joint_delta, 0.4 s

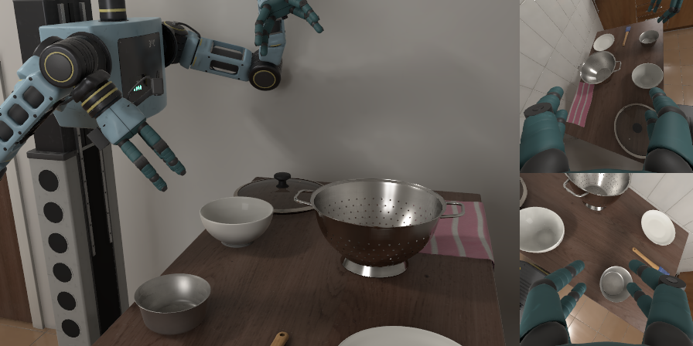R joints -25 48 58 132 -102 95 -119, 379 -427 219, 58 15 -80, 53 -82 23, 59, tips 19 -37 131, 19 38 131, -19 38 131, -19 -38 131. L joints 66 22 -23 116 74 -102 73, 459 41 395, 40 -65 -65, -91 -20 -36, 112, tips 19 66 131, 19 -66 131, -19 -66 131, -19 66 131. Torso joints 648. Camera 780 -1188 496, -29 90 -31, 95 30 -2

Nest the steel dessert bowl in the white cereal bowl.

R420521453537345480440487t500502500i500496500m500496500r500504500
